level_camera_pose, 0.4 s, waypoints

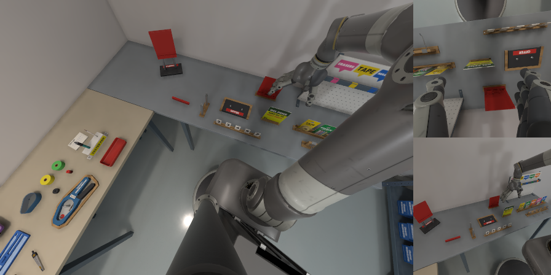R 411 551 437, 0 100 0, -87 0 50, 152, tips 0 -92 176, 30 90 178, 0 90 178, -30 90 178. Base. Camera 817, 0 93 36, 100 0 0
R603638359500600500413500550152t500500500i500500500m500500500r500500500 B500500500

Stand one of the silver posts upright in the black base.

R598639360499600500413499549137t500512500i500488500m500488500r500488500
